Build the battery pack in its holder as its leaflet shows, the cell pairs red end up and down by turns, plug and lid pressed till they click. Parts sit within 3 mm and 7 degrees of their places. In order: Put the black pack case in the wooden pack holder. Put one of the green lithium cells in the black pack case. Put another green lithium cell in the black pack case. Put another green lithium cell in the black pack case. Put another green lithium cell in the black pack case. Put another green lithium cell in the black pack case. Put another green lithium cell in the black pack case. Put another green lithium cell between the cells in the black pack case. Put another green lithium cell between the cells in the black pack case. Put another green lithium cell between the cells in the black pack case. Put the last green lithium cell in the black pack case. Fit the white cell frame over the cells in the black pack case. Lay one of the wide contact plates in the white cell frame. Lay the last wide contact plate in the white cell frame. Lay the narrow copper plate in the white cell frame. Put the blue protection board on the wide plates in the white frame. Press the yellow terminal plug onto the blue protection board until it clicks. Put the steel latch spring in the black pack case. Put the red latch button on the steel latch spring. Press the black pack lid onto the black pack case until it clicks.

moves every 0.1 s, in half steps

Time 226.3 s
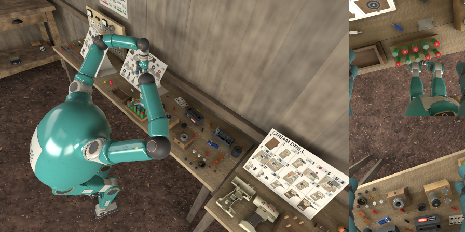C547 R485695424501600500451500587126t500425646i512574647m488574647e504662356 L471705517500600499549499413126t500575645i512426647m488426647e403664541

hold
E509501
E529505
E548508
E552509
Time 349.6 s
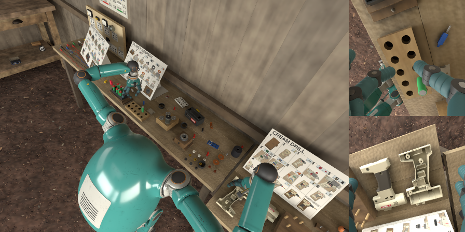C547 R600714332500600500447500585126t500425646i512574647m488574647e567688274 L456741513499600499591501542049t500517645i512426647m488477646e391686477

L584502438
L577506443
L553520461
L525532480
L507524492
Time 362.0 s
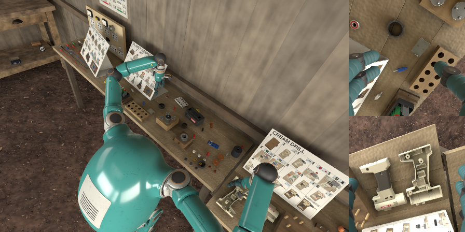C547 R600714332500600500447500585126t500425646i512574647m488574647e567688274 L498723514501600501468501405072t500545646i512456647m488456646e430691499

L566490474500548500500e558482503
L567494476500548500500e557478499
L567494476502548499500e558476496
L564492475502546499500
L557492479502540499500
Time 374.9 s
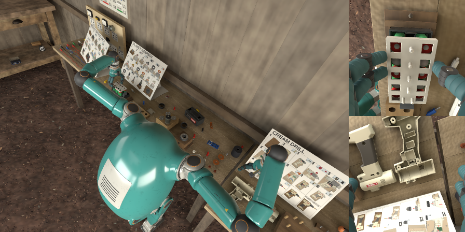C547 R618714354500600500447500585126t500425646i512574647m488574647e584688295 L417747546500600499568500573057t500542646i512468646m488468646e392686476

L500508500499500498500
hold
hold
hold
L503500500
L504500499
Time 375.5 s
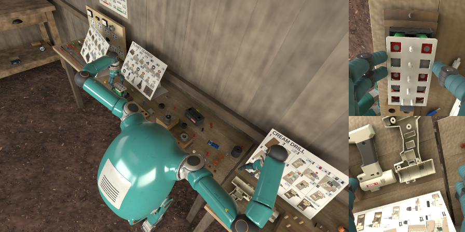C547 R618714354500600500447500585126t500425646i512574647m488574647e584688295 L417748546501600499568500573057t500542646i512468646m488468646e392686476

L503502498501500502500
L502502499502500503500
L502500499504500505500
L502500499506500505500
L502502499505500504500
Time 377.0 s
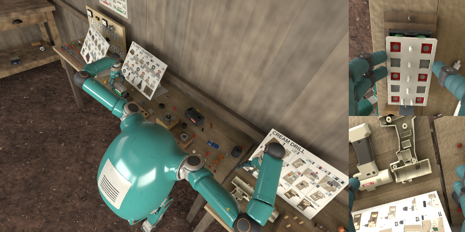C547 R616714358500600500446500584121t500430646i512568647m488568647e587687297 L418748546495600503568501573057t500542645i512467647m488467647e392685475

R482504565501496502500t500510499i500490499m500490499 Lt500503500i500498500m500498500
R480506566501494502500t500507499i500489499m500489499e540484535 Lt500504500i500497500m500497500
R480506566t500505500i500489500m500489500e542486538 Lt500504500i500496500m500496500
R480506566501496502500t500505500i500488500m500488500 Li500492500m500491500e497506500
R482504562501494502500t500506500i500487500m500487500 Lt500499500i500493500
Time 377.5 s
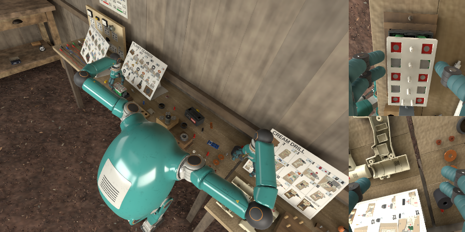C547 R611716376500600500443500582090t500443646i512550647m488550647e599685308 L417749546495600503568501573067t500546646i512462647m488462647e392686475

R488502537t500508500i500489500m500489500 Lm500495500e504488499
Rt500509500i500495500m500495500 Le510470497
Rt500509500i500497500m500497500 Le515464496
Rt500509500 Li500499500e516466498
Rt500504500i500493500m500493500 L500500500e516466498
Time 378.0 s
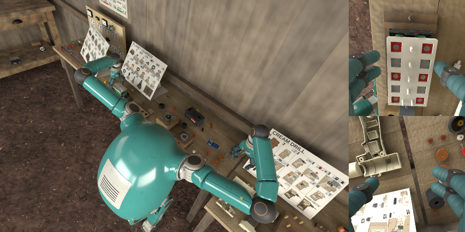C547 R610716381499600500441499581068t500456646i512540646m488540646e603685312 L418749546495600503568501573070t500545646i512458647m488457647e394679475

R501500502t500499500i500499500m500499500 Le519466498
Rt500504500i500498500m500498500 Le520466500
Rt500502500i500503500m500503500 Le521468501
Ri500502500m500502500 L497500500e523468500
Le524470502
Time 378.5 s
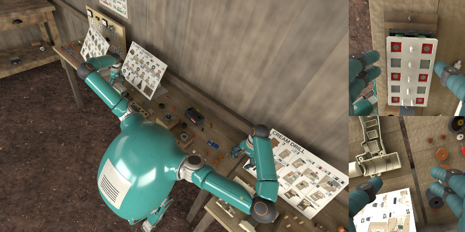C547 R610716381499600500441499581063t500459646i512539647m488539647e603685312 L417749546495600503569501573070t500545645i512457647m488457647e400670475

L500500500e526470500
Le527470502
Le528472504
R497502512 L500488500
R489504539500496500500 L499466498
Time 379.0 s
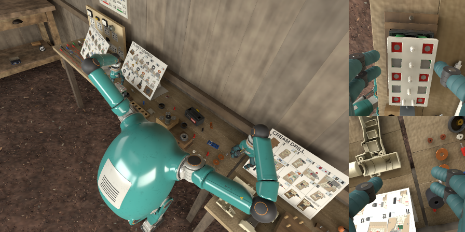C547 R610716382499600501441499581063t500459646i512539646m488539646e604685313 L418748546495600504569501573070t500545645i512457647m488457647e407663475

R481504560500494500500 L503444500499510498500
R480506566500496500500 L511432501497532500500
R480506566501496502500 L524432502498550501500e488508491
R480506566501494502500 L540444499498556501500e481520502
R480504566502494499500 L553458500497556500500e487520513
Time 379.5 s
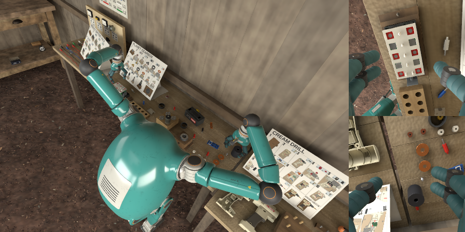C547 R604718400499600501437499578063t500459646i512539646m488539646e618688331 L423731546496600504588502547070t500545645i512457647m488457647e404664472

R480504566502494499500 L558468500496556501500
R480506566501496502500e523502573 L561474501497556502500
R480506566501496502500 L563474499497556500500
R481506560502494499500 L564472498497556500500
R485504549 L563472499497556500500
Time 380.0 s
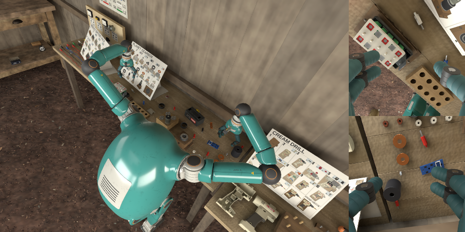C547 R599719418499600501434499575063t500459646i512539646m488539646e624689352 L440723546496600503600504495070t500545645i512457647m488457647e405667479

R491502535501498502500 L563472499497556500500
R495502516 L563472499499556498500
L564472498499556498500e517522542
L563472499498556501500e522526548
L560474499498554501500e527524548
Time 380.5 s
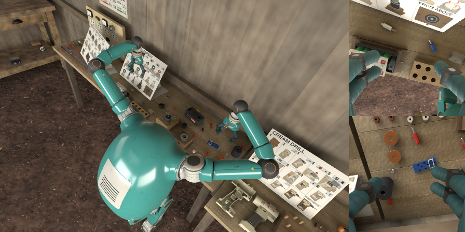C547 R598719422498600501433498574063t500459646i512539646m488539646e625690357 L458715545497600502583504444070t500545645i512457647m488457647e409674491

L553478500497546500500e529516538
R500500500 L544482499499540498500e528510529
L543480500499540498500e530484510
L546478500499542498500e539452492
L550478499500542500500e547448489
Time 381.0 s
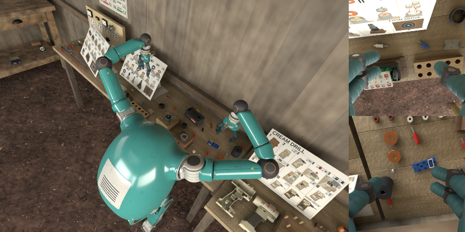C547 R598719422499600501433498574063t500459646i512539646m488539646e625690357 L471710545498600501553502415070t500545645i512457647m488457647e418671496

L556476500500548500500e551456494
L561474501499554498500
L564472501499556498500
L563472499499556498500
L563470499499556498500
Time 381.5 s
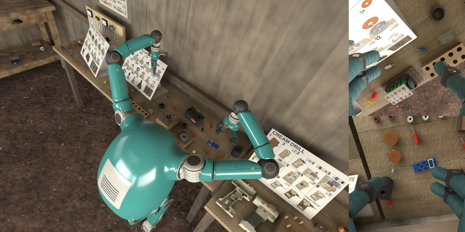C547 R598719422498600501433498574063t500459646i512539646m488539646e625690357 L488703545498600501506501400070t500545645i512457647m488457647e435660495

L563472499499556498500
L563472499500558497500e559496508
L563472499500556497500e557504512
L553476500499546498500e551506511
L541482501500538500500e541510511
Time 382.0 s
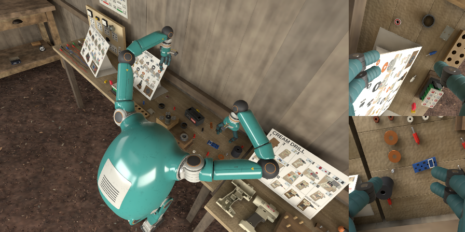C547 R598719422499600501433498574063t500459646i512539646m488539646e625690357 L505695545500600500456500410070t500545645i512457647m488457647e451659497

L536484500502534499500e535520519
L533484500502530499500e532530526
L528488501500526500500e531536527
L522492498500522500500e524534524
L513494497502514499500e511522514
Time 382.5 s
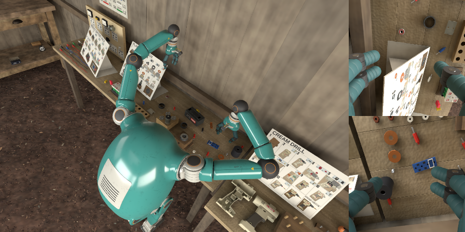C547 R598719422498600501433498574063t500459646i512539646m488539646e625690357 L513692545500600500433500426070t500545645i512457647m488457647e460667503

hold
hold
L500500500
hold
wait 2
B499502500
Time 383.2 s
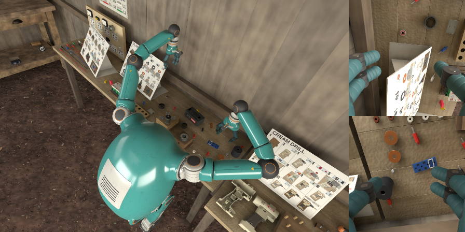C547 R598719422498600501433498574063t500459646i512539646m488539646e625690357 L514692545500600501432501427070t500545645i512457647m488457647e460668504

B499504500
B499507500
B499509500
B499512500
B498514500
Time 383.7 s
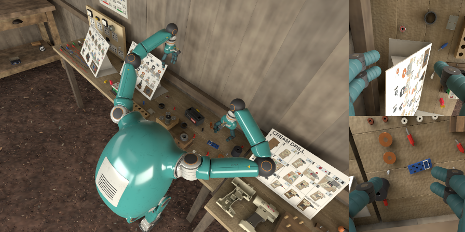C547 R594719425498600501433498574063t500459646i512539646m488539646e622690360 L510692547500600501432501427070t500545645i512457647m488457647e457668506

B498516500
B498518500
B498521500
B497523500
B497525500
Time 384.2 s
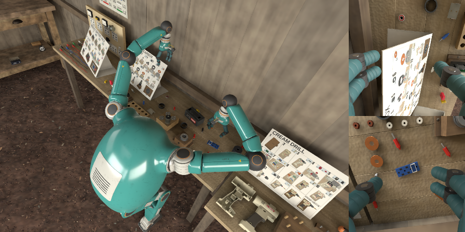C547 R585719432498600501433498574063t500459646i512539646m488539646e613690366 L501692554500600501432501427070t500545645i512457647m488457647e448668513

B496526500
B496528500
B496530500
B496532500
B496533500
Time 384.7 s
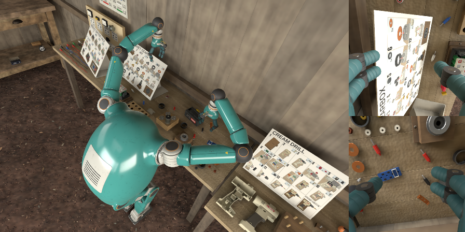C547 R571719441498600501433498574063t500459646i512539646m488539646e600690375 L487692564500600501432501427070t500545645i512457647m488457647e435668522

B496534500
B496535500
B496536500
B495538500
B495539500
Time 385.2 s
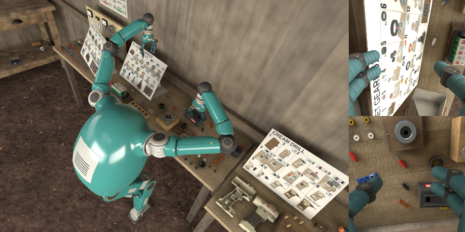C547 R555719453498600501433498574063t500459646i512539646m488539646e584690387 L471692575500600501432501427070t500545645i512457647m488457647e419668533

B495539500
B495539500
B495539500
B495539500
B495540500
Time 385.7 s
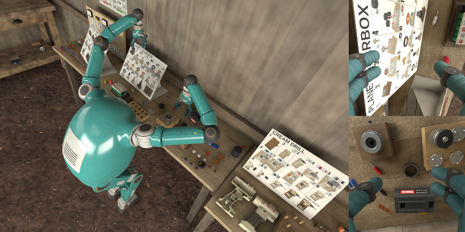C547 R537719466498600501433498574063t500459646i512539646m488539646e566690400 L453692588500600501432501427070t500545645i512457647m488457647e401668546

B495540500
B495539500
B495539500
B496538500
B496537500
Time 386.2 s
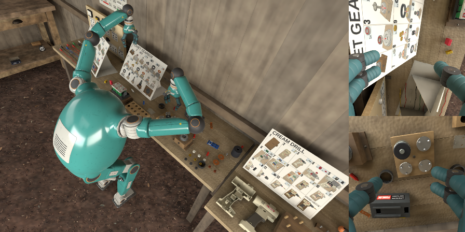C547 R519719478498600501433498574063t500459646i512539646m488539646e548690412 L435692601501600501432501427070t500545645i512457647m488457647e384668559

B495537500
B495536500
B496534500
B496533500
B496531500
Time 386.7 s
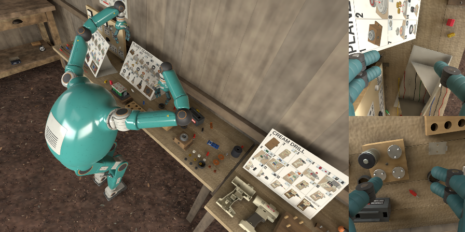C547 R504719490498600501433498574063t500459646i512539646m488539646e533690424 L420692612500600501432501427070t500545645i512457647m488457647e368668570

B496530500
B497528500
B497527500
B497525500
B497522500
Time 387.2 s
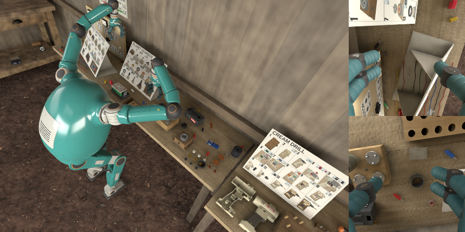C547 R492719498498600501433498574063t500459646i512539646m488539646e520690433 L408692621501600501432501427070t500545645i512457647m488457647e355668579

B497520500
B498518500
B498516500
B498514500
B498512500
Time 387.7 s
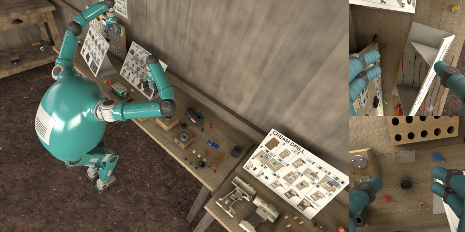C547 R484719504498600501433498574063t500459646i512539646m488539646e512690438 L400692626501600501432501427070t500545645i512457647m488457647e347668585

B499509500
B499506500
B500504500
hold
hold
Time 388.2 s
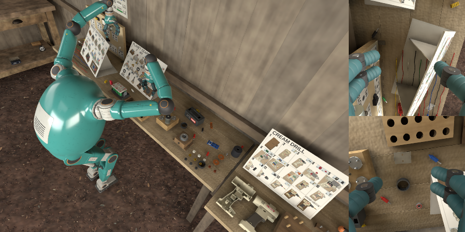C547 R482719505498600501433498574063t500459646i512539646m488539646e510690440 L398692628501600501432501427070t500545645i512457647m488457647e345668587

hold
hold
hold
R499518498 L477500490500492500500
R500540497 L450500478500484500500
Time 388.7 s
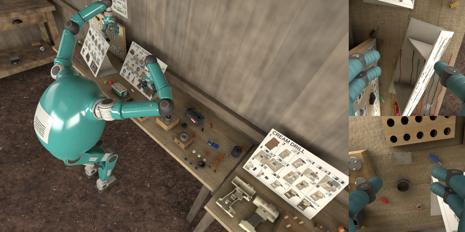C547 R482722505498600501433498574063t500459646i512539646m488539646e510690440 L395692626500600501435501424070t500545645i512457647m488457647e342668587

R499560496 L424500468500478500500e406502499
R498572494 L413500459500474500500e396502490
R499572496 L417502461497474500500e407502484
R499566496500502500500 L427502465497476500500e423504482
R500558497 L436500469498480501500e433502479
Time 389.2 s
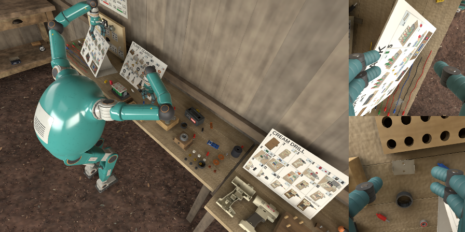C547 R482741504499600501434498575063t500459646i512539646m488539646e511696435 L374692616501600501454502411070t500545645i512457647m488457647e317669584

R499548496 L442500474498482501500e444502477
R499540496 L449500476498484501500e452500477
R500538497 L452500477498486501500e455500474
R499534498 L452500477498486501500e456500473
R499526498 L450500478498484501500e458500469
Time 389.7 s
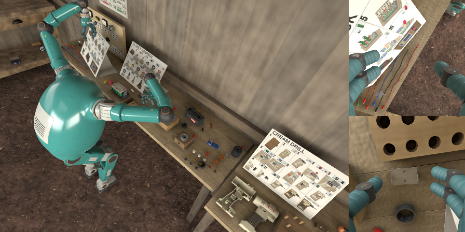C547 R482751503499600501434498575063t500459646i512539646m488539646e511700434 L359692609500600501467501405070t500545645i512457647m488457647e303670578

R500518500 L451500480498484501500e459498466
R500516500 L453500478500484500500e460498465
R500516500 L449500476500484500500e459496456
L437504471498480501500e453486430
L425508465498474501500e450486415
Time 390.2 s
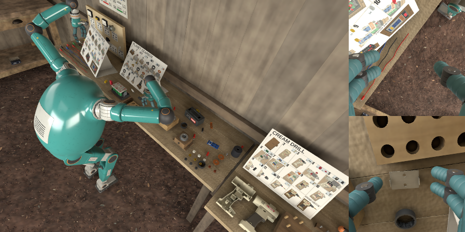C547 R482755503499600501434498575063t500459646i512539646m488539646e511701433 L344692602500600501484501401070t500545645i512457647m488457647e291668565

L433526469498474501500e454500427
L453548478498476501500e461514447
L470562488498476501500e471514459
R500500500 L481566492500478500500
L485560494500482500500e482512476
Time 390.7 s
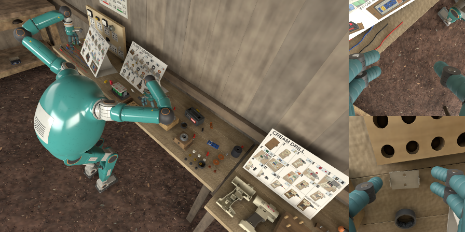C547 R482755503499600501434498575063t500459646i512539646m488539646e511701433 L333707597500600500507500400070t500545645i512457647m488457647e281670550

L489550496500486500500e483520491
L495530496500492500500e489518499
L499510498
L500500500
hold
hold
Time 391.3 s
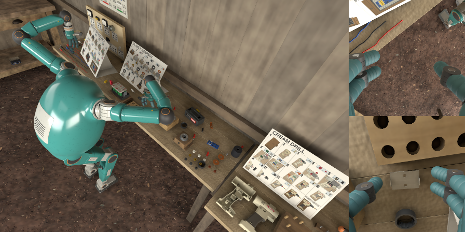C547 R482755503499600501434498575063t500459646i512539646m488539646e511701433 L332712597500600500512500401070t500545645i512457647m488457647e278674549

R509508505
R523518513500498500500
R525524516
R521526514500498500500
R513526507
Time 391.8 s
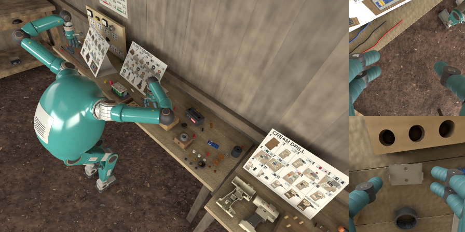C547 R487759506498600501433498574063t500459646i512539646m488539646e512704434 L332712597500600500512500401070t500545645i512457647m488457647e278674549

R504524502
R500522500
R500522500
R500514500
hold
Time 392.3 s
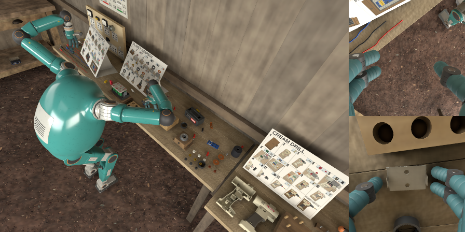C547 R487765506499600501433498574063t500459646i512539646m488539646e512706435 L332712597500600500512500401070t500545645i512457647m488457647e278674549

hold
Rt500505500i500495500m500495500
hold
Rt500505500i500495500m500495500
Rt500505500i500495500m500495500
Rt500505500i500495500m500495500
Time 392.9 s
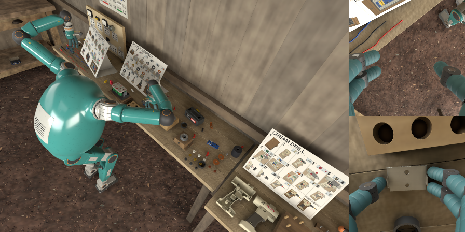C547 R487765506499600501433498574053t500464646i512534647m488534647e512706435 L332712597500600500512500401070t500545645i512457647m488457647e278674549

Rt500505500i500495500m500495500
Rt500500499i500495500m500501500
R500502500t500503500i500499500m500498500
Rt500506499i500498499m500496499
Rt500506499
R498492501
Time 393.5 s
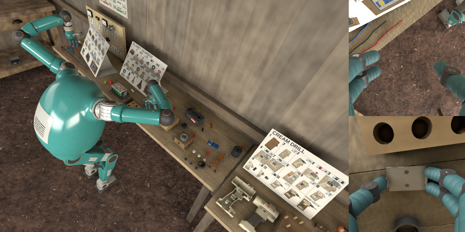C547 R487765506499600501433499574049t500466646i512531646m488533647e512706435 L332712597500600500512500401070t500545645i512457647m488457647e278674549

R498470501500496500500i500498500
R497446502500488500500m500495499
R488424507500470500500
R480410510500454500500e498468524
R477404510500446500500e498464527
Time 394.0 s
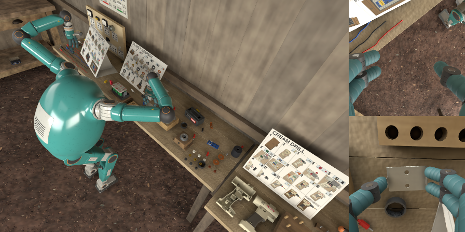C547 R485749507499600501419498558048t500466645i512531646m488533646e512701437 L332712597500600500512500401070t500545645i512457647m488457647e278673549

R473412511500446500500
R459434516500450500500
R449460519500454500500
R442482522500458500500
R437496523500462500500
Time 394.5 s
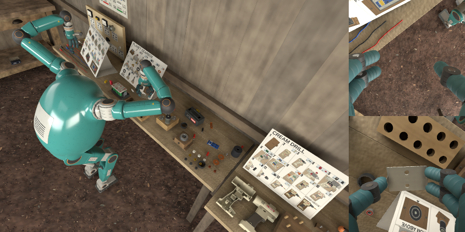C547 R473733512499600500401499515048t500466645i512531646m488533646e511697451 L332712597500600500512500401070t500545645i512457647m488457647e278673549

R437500523500464500500
R439500522500466500500e490490559
R437500523500466500500e484478558
R437500523500464500500e479478562
R437500523498464501500
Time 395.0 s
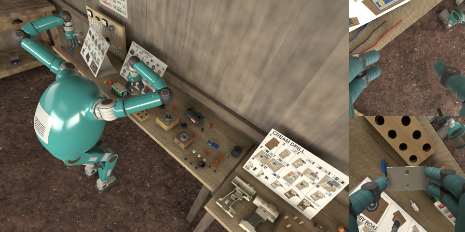C547 R455733518500600500402500481048t500466645i512531647m488533646e508693468 L332712597500600500512500401070t500545645i512457647m488457647e279674549

R437500523500466503500
R437500523501466502500
R437500523501464502500
R437500523500464500500
R440500524500464500500
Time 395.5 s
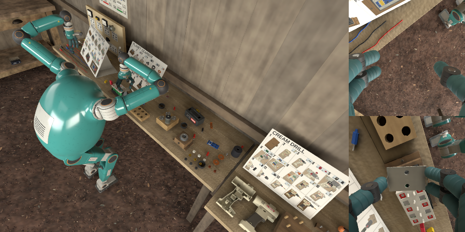C547 R438734525499600499414499449048t500466645i512531646m488533646e500693487 L332712597500600500512500401070t500545645i512457647m488457647e279674549

R440500524501464502500e460494556
R442500522501466502500
R451500518501472502500
R464500513500480500500
R482500506
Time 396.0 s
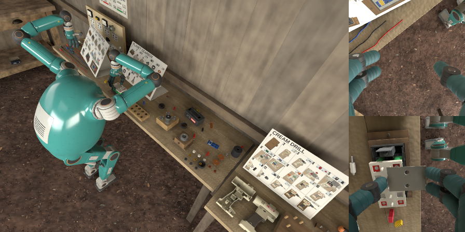C547 R424733530500600498432499427048t500466645i512531646m488533646e490693500 L332712597500600500512500401070t500545645i512457647m488457647e278673549

hold
R502500499501500502500
hold
B501501500
B503506500
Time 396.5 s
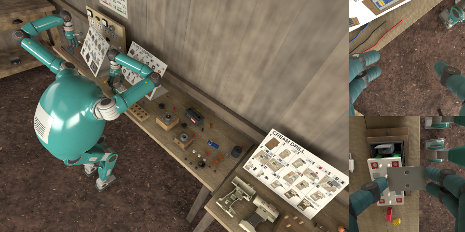C547 R423733530499600499432499426048t500466645i512531646m488533646e490693500 L332712597500600500512500401070t500545645i512457647m488457647e278673549

B506515500
R498500504 B508523500
B510527500
B512529500
B511528500
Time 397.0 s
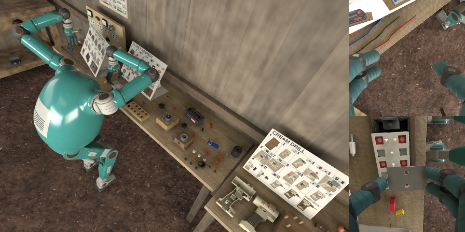C547 R417733542499600499432499427048t500466645i512531647m488533646e484693512 L326712609500600500512500401070t500545645i512457647m488457647e273673560

B509523500
B506516500
B503508500
hold
hold
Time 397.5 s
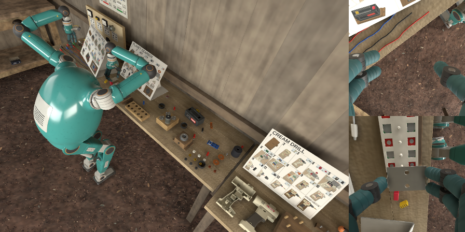C547 R414733550499600499432498427048t500466645i512531647m488533646e480693519 L323712616500600500512500401070t500545645i512457647m488457647e269673568

hold
hold
hold
hold
hold
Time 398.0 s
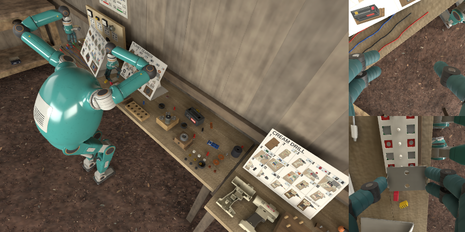C547 R414733549499600499432499427048t500466645i512531646m488533646e481693519 L323712616500600500512500401070t500545645i512457647m488457647e269673567

R501516507498498501500
R498532514498496501500 Lt500496500i500503500m500503500
R499536516498496501500 Lt500497500
R500530513500496503500 Lt500497500
R501518507 Lt500494500i500505500m500505500
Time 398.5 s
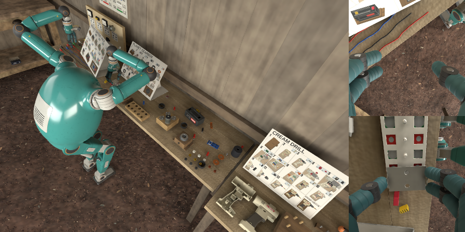C547 R414741552497600497435496424048t500466645i512531647m488533646e481698520 L323712616500600500512500401065t500542646i512460647m488460647e269673568

R500506503500500500500 Lt500499500i500501500m500501500
hold
hold
R500504500 Lm500499500
R502508499498502501500
